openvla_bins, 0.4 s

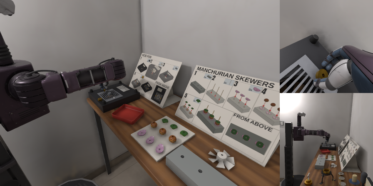R -252 -28 1036, 5 90 44, -72 -28 64, 32, tips 17 14 105, 20 59 105, 5 59 105, -8 33 56, -18 33 50. Base. Camera 491, -5 -90 -44

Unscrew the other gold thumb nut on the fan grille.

132 131 123 128 128 128 79 126 130 127 128 128 128 128 128 128 128 128 128 128 128 128 128 128 128
